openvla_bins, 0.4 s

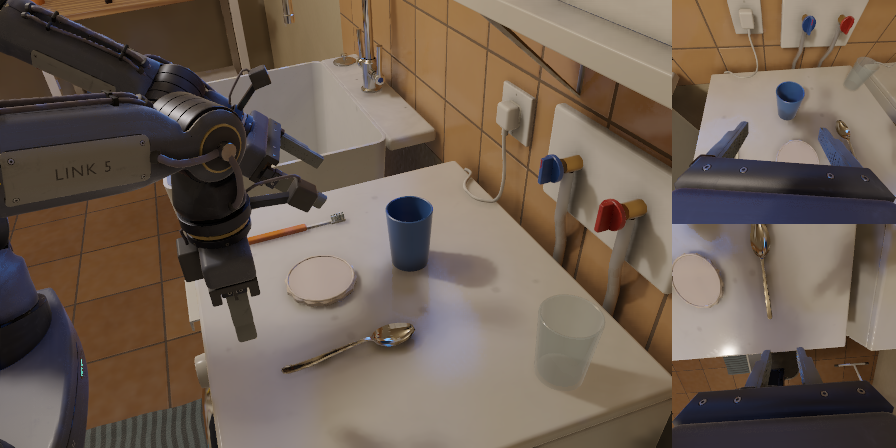R -104 103 618, 9 80 59, 29 55 -79, 35. L -31 -67 811, 82 43 38, 6 59 -81, 100. Camera 587, -9 -80 -59

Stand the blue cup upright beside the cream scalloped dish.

done
